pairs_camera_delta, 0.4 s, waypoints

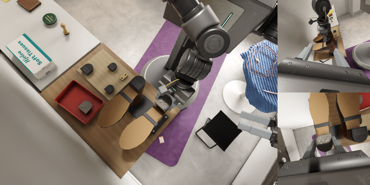R 96 34 665, -29 54 79, -73 -66 18, 53. L 304 80 515, -84 -27 47, 53 -27 81, 70. Camera 1686, 6 -33 -94

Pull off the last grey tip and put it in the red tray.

R: position x=-138 y=-30 z=-2 rotation rx=+0.7 ry=+0.1 rz=-0.9 grip=-12 | L: position x=+0 y=+0 z=+0
